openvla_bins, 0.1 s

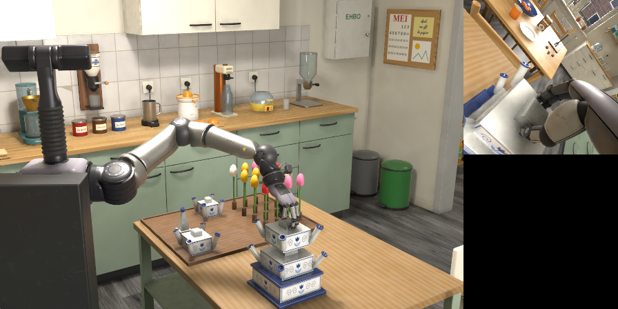R 160 194 1517, 1 96 28, 51 24 -83, 32, tips 13 15 105, 20 60 106, 5 60 106, -9 36 47. Base. Camera 833, -1 -96 -28

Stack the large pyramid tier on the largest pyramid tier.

128 131 129 128 128 128 55 128 128 128 128 128 128 128 128 128 128 128 128 128 128 128
